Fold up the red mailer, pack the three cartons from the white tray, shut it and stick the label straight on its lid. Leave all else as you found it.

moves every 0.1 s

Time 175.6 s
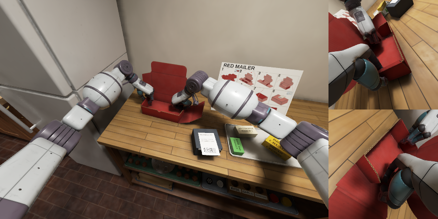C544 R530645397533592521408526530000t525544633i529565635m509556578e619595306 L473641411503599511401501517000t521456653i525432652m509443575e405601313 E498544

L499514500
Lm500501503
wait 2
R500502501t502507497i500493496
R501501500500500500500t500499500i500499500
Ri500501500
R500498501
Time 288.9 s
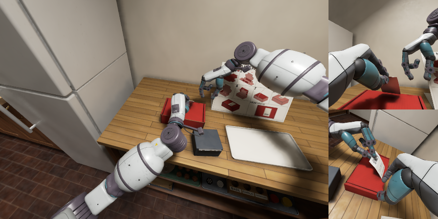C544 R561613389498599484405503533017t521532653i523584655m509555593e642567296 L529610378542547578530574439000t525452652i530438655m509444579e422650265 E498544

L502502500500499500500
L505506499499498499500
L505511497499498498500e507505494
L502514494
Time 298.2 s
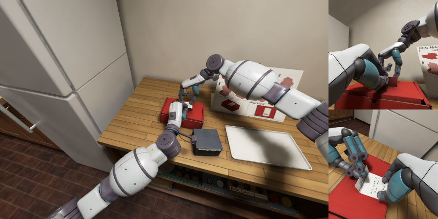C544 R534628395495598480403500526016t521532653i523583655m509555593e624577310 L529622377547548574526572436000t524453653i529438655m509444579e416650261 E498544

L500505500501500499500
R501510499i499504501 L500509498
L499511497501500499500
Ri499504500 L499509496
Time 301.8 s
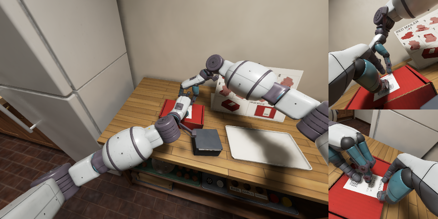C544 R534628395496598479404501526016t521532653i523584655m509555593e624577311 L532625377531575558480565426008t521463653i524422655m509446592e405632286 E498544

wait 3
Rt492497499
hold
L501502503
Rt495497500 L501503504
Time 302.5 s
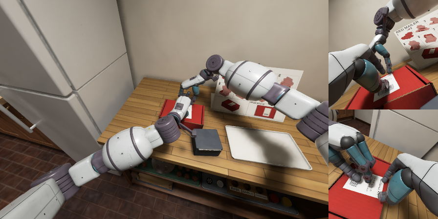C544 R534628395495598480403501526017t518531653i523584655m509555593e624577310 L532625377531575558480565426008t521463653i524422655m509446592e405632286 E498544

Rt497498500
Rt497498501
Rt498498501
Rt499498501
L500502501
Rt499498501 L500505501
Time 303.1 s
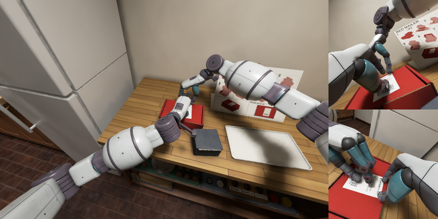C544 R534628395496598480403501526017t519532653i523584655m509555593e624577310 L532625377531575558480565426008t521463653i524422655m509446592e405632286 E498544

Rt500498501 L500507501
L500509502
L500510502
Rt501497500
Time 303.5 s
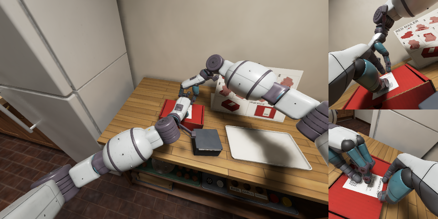C544 R534628395496598480403501526017t519532653i523585655m509555593e624577311 L532626377531575558480565426003t522457652i524422655m509446592e405633285 E498544

L501507503t499506502
Rt502497501 L501507504t499508502
R501510500t502498501i500501500 L501508503t498510502
R501511500t503498501 L501508503t498511502
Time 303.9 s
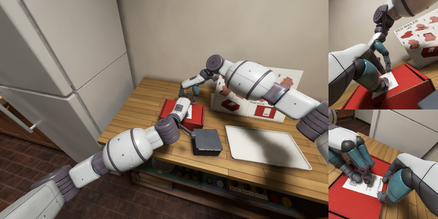C544 R534628395496598480403501526017t520532653i523585655m509555593e624577311 L532627377531575558480565426001t523455651i524422655m509446592e405633285 E498544

Lt498513503
Lt498515503
Rt503498501i499500500 Lt498516503
Lt497517503
R501502502i499499500 L499502497t497518504
R503490506t504496501i499500500 L497494489t497519504
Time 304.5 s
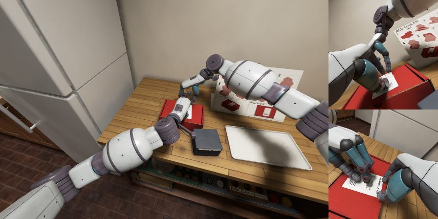C544 R534628395496598480403501525016t521533653i523584655m509555593e624577311 L532626377531575558481565426003t522457652i524422655m509446592e405633284 E498544

R508477507t503492500i499504500 L495486483500500501500t497519503
R514465503t500492500i499508500 L493481480e491494499
R524463493t498492500i499510500 L486476483t499511500i499496500e484489501
R534463486t498491500i499510500 L477471489t502499499i499493500e477485502
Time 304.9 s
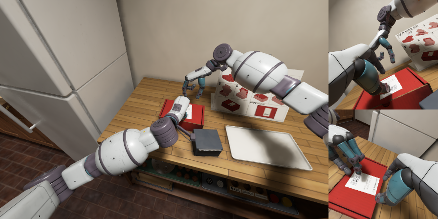C544 R540617396495598480403500526029t523523654i522592655m509555593e627572309 L529619369531575558480565427022t519476655i523421655m509446593e401631283 E498544

R540465482i500507500 L468469496i499490500e471481502
R540466482t499496499 L463468501t502500499i499490500e466477502
R540466482 L460467505t501505499i499489500e464473501
R539466482 L459468505t500509499i499489499e464472500
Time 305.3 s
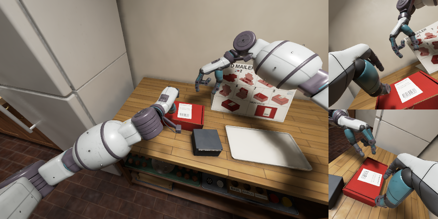C544 R557601388495598480403500526039t521517653i522599655m509555593e638566301 L513605369531575558480565427031t521478654i522406655m509446593e388623284 E498544

R529474486 L459467504i499493500e464471498
R514489493 L460469503e465471496
L471477503i500499500e475478497
L486490503
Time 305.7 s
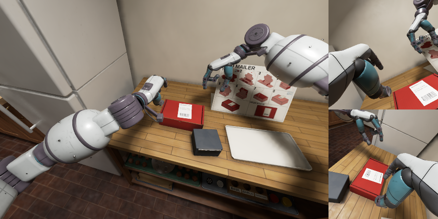C544 R563596385495598480403500526039t521517653i522599655m509555593e643563297 L499594370531575558480565426039t521483653i521401655m509446593e375612283 E498544

hold
hold
hold
hold
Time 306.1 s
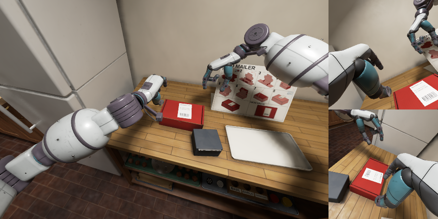C544 R563596385495598479403500526039t521517653i522599655m509555593e642563297 L499593371531575558480565427039t521483653i521401655m509446593e374611283 E498544

R499500500
L499501499
L499500499
R500501500
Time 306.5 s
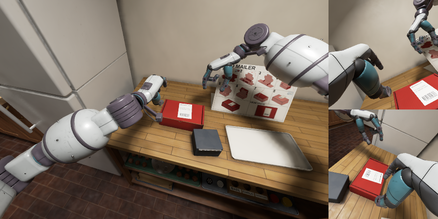C544 R563596385495598479403500526039t521517653i522599655m509555593e643563297 L499593370531575558480565426039t521483653i521401655m509446593e374611282 E498544

hold
hold
hold
hold
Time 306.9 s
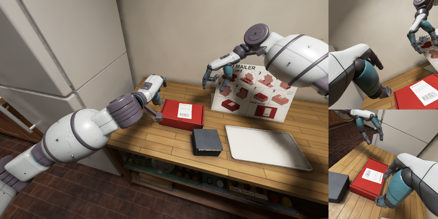C544 R563596385495598479403500526039t521517653i522599655m509555593e643563297 L499593370531575558480565426039t521483653i521401655m509446593e374611283 E498544

hold
hold
hold
hold
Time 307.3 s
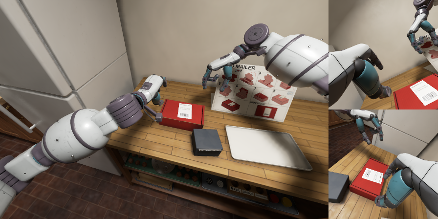C544 R563596385495598479403500526039t521517653i522599655m509555593e643563297 L499593370531575558480565426039t521483653i521401655m509446593e374611283 E498544

done
